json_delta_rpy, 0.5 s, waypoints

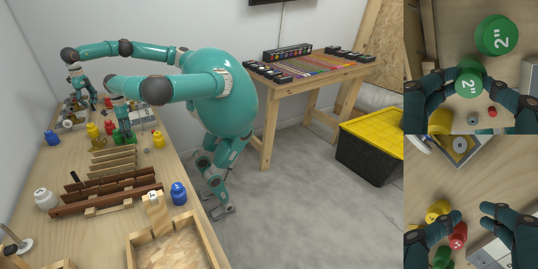R 629 -134 1001, 0 0 -100, -63 -77 0, 24, tips 0 -21 146, 12 20 147, -12 20 147. L 480 117 924, 1 0 -100, -17 -99 0, 27, tips 0 22 145, 12 -22 146, -12 -23 146. Base. Camera 434 991 1443, -27 -77 -57, -92 38 -7

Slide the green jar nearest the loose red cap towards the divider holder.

{"right": {"position": {"x": 17.7, "y": -115.3, "z": -10.0}, "rotation": {"roll": 0.1, "pitch": 0.0, "yaw": -0.2}, "grip": 0.18, "thumb": {"thumb_x": 0.0, "thumb_y": -0.1, "thumb_z": 0.0}, "index": {"index_x": 0.0, "index_y": 0.1, "index_z": 0.0}, "middle": {"middle_x": 0.0, "middle_y": 0.1, "middle_z": -0.1}}, "left": {"position": {"x": -1.9, "y": -4.6, "z": 25.0}, "rotation": {"roll": -2.5, "pitch": 0.7, "yaw": 5.8}, "grip": 0.33, "thumb": {"thumb_x": 0.0, "thumb_y": 9.5, "thumb_z": 0.4}, "index": {"index_x": 0.0, "index_y": -9.8, "index_z": 0.2}, "middle": {"middle_x": 0.0, "middle_y": -8.8, "middle_z": 0.2}}, "base": {"forward": 0.0, "left": 0.1, "turn_left": 0.0}}
